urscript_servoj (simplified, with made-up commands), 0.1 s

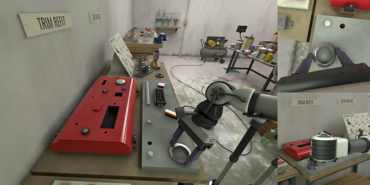R joints -91 96 98 135 115 73 -74, 629 177 880, 37 17 -91, 42 -91 0, 72. Torso joints 634. Base. Camera 752 481 1275, 6 -86 -51, -100 -8 3
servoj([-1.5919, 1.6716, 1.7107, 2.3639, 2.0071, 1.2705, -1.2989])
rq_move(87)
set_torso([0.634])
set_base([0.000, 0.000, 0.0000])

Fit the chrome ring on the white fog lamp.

servoj([-1.5952, 1.6890, 1.6757, 2.3666, 1.9677, 1.2771, -1.2830])
rq_move(110)
